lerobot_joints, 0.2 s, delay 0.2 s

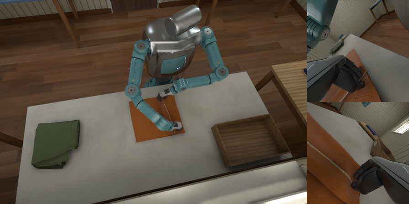R joints 82 30 -72 62 -78 66 117, 617 -147 21, 6 0 -100, 10 99 1, 11, tips 15 36 123, 21 61 125, 4 62 126. L joints 85 7 -94 102 72 -45 1, 353 -150 21, -1 -10 -100, 10 99 -10, 12, tips 15 -33 124, 21 -59 125, 4 -59 125. Torso joints 218. Base. Camera 920 -438 1208, -42 16 -89, 30 95 3
{"right_j1.pos": 82.1, "right_j2.pos": 30.0, "right_j3.pos": -71.7, "right_j4.pos": 62.2, "right_j5.pos": -78.0, "right_j6.pos": 66.2, "right_j7.pos": 117.4, "right_grip.pos": 11, "right_thumb_x.pos": 14.8, "right_thumb_y.pos": 36.0, "right_thumb_z.pos": 123.2, "right_index_x.pos": 21.0, "right_index_y.pos": 61.5, "right_index_z.pos": 125.3, "right_middle_x.pos": 4.0, "right_middle_y.pos": 61.9, "right_middle_z.pos": 125.5, "left_j1.pos": 85.2, "left_j2.pos": 7.0, "left_j3.pos": -94.3, "left_j4.pos": 102.3, "left_j5.pos": 71.8, "left_j6.pos": -45.1, "left_j7.pos": 0.9, "left_grip.pos": 12, "left_thumb_x.pos": 14.7, "left_thumb_y.pos": -32.7, "left_thumb_z.pos": 124.1, "left_index_x.pos": 20.7, "left_index_y.pos": -59.3, "left_index_z.pos": 124.6, "left_middle_x.pos": 4.1, "left_middle_y.pos": -59.4, "left_middle_z.pos": 124.5, "t1.pos": 217.6, "forward.pos": 0.0, "left.pos": 0.0, "turn_left.pos": 0.0}

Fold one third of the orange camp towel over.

{"right_j1.pos": 81.7, "right_j2.pos": 30.7, "right_j3.pos": -71.4, "right_j4.pos": 61.9, "right_j5.pos": -77.5, "right_j6.pos": 66.5, "right_j7.pos": 116.2, "right_grip.pos": 36, "right_thumb_x.pos": 15.8, "right_thumb_y.pos": 19.7, "right_thumb_z.pos": 125.0, "right_index_x.pos": 21.0, "right_index_y.pos": 70.2, "right_index_z.pos": 125.2, "right_middle_x.pos": 4.0, "right_middle_y.pos": 69.6, "right_middle_z.pos": 125.2, "left_j1.pos": 85.6, "left_j2.pos": 4.8, "left_j3.pos": -94.6, "left_j4.pos": 100.3, "left_j5.pos": 72.3, "left_j6.pos": -46.6, "left_j7.pos": 1.2, "left_grip.pos": 34, "left_thumb_x.pos": 15.1, "left_thumb_y.pos": -23.2, "left_thumb_z.pos": 123.8, "left_index_x.pos": 21.2, "left_index_y.pos": -71.6, "left_index_z.pos": 125.0, "left_middle_x.pos": 4.2, "left_middle_y.pos": -71.8, "left_middle_z.pos": 125.2, "t1.pos": 216.9, "forward.pos": 0.0, "left.pos": -0.1, "turn_left.pos": 0.0}
